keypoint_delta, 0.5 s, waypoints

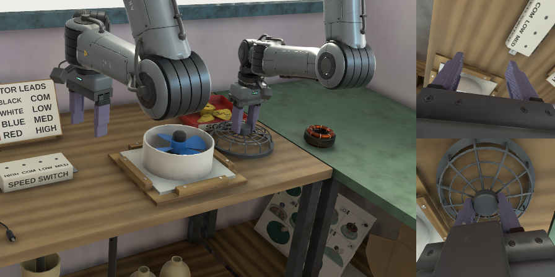R 165 636 1444, 0 100 0, 82 0 57, 40. L -199 530 1136, 0 100 0, -74 0 67, 70. Base. Camera 696, 5 43 90, 99 -11 0

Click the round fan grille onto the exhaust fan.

R484400483507500507492500496 L500500500 B500500500
